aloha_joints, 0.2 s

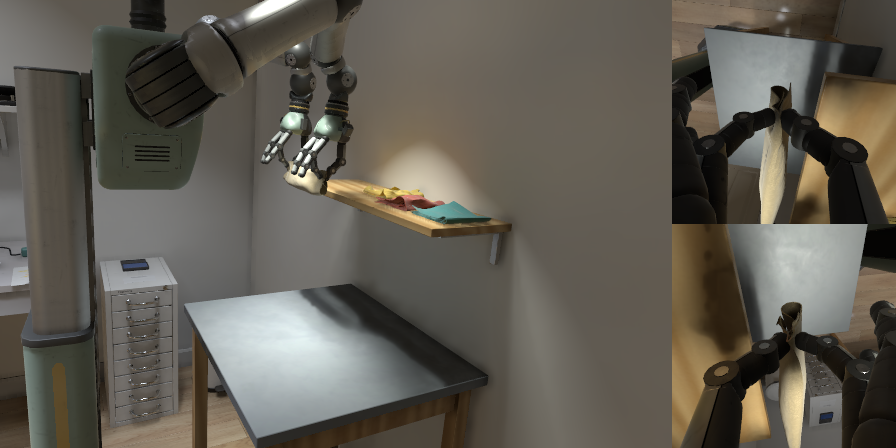R joints 125 -5 -114 84 -67 44 -5, 478 80 412, -12 -1 -99, -99 -7 12, 1, tips 0 -2 143, 23 78 145, 0 17 145, -23 77 145. L joints 139 46 -133 111 -78 33 -31, 464 305 413, -10 -1 -99, 99 8 -10, 1, tips 0 4 143, 23 -78 145, 0 -14 145, -23 -87 142. Torso joints 872. Base. Camera -15 -1034 560, 42 88 -22, 91 -42 7
[2.426, 0.810, -2.320, 1.945, -1.363, 0.574, -0.539, 0.01, 0.000, 0.004, 0.143, 0.023, -0.078, 0.145, 0.000, -0.014, 0.145, -0.023, -0.087, 0.142, 2.186, -0.086, -1.981, 1.469, -1.177, 0.767, -0.087, 0.01, 0.000, -0.002, 0.143, 0.023, 0.078, 0.145, 0.000, 0.017, 0.145, -0.023, 0.077, 0.145, 0.872, 0.000, 0.000, 0.000]

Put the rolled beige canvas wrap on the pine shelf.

[2.400, 0.785, -2.326, 1.902, -1.359, 0.576, -0.559, 0.00, 0.000, -0.017, 0.130, 0.023, -0.078, 0.145, 0.000, 0.020, 0.125, -0.023, -0.089, 0.140, 2.176, -0.109, -2.012, 1.414, -1.178, 0.795, -0.127, 0.00, 0.000, 0.019, 0.130, 0.023, 0.077, 0.146, 0.000, -0.018, 0.126, -0.023, 0.077, 0.145, 0.872, 0.000, 0.000, 0.000]
